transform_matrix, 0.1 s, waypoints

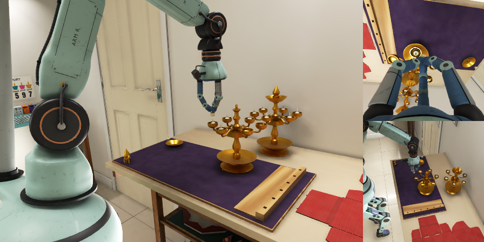R 388 -165 253, 0 1 -100, 49 87 1, 0, tips 0 -7 146, 6 4 146, -7 3 146. Base. Camera -299 -571 418, 76 60 -25, 60 -79 -6
matrix: -0.871 0.492 0.001 0.388 0.492 0.871 0.006 -0.165 0.002 0.005 -1.000 0.253; gripper: 0.000; thumb: 0.000 -0.007 0.146; index: 0.006 0.004 0.146; middle: -0.007 0.003 0.146
base: 0.000 0.000 0.000

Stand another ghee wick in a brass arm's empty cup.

matrix: -0.870 0.492 -0.001 0.403 0.492 0.870 -0.002 -0.191 0.000 -0.002 -1.000 0.260; thumb: 0.000 0.001 0.141; index: -0.006 -0.003 0.139; middle: 0.005 -0.003 0.139
